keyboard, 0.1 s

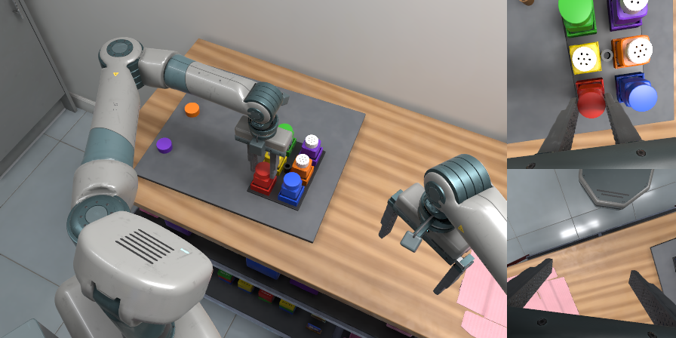R 274 860 372, 0 100 0, -59 0 81, 128. L 1 1063 711, 0 100 0, 91 0 -42, 43. Base. Camera 1958, -2 83 56, 100 2 0

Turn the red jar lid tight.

L> e12 x5
